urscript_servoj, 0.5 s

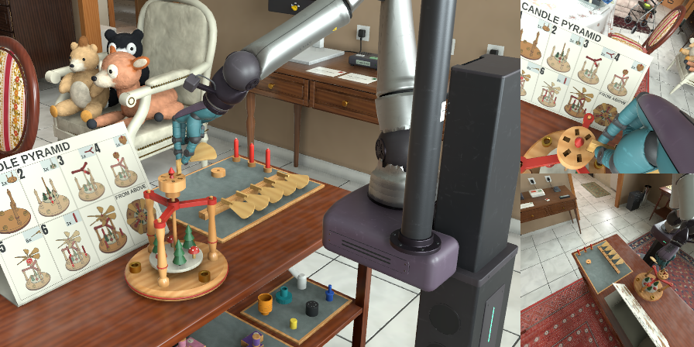R joints 35 27 82 118 104 -39 -80, 469 252 275, 0 28 -96, 100 -3 -1, 0, tips 15 37 124, 17 53 126, 6 45 64, -10 42 57, -21 41 52. Torso joints 674. Base. Camera -508 1060 790, 62 -67 -40, -73 -68 1
servoj([0.6076, 0.4665, 1.4368, 2.0664, 1.8195, -0.6843, -1.4016])
rq_move(255)
set_thumb([0.015, 0.037, 0.124])
set_index([0.017, 0.053, 0.126])
set_middle([0.006, 0.045, 0.064])
set_ring([-0.010, 0.042, 0.057])
set_little([-0.021, 0.041, 0.052])
set_torso([0.674])
set_base([0.000, 0.000, 0.0000])

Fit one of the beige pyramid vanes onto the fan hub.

servoj([0.5709, 0.4574, 1.4010, 2.0683, 1.8036, -0.6963, -1.3294])
set_thumb([0.016, 0.043, 0.122])
set_index([0.018, 0.045, 0.123])
set_ring([-0.011, 0.042, 0.057])
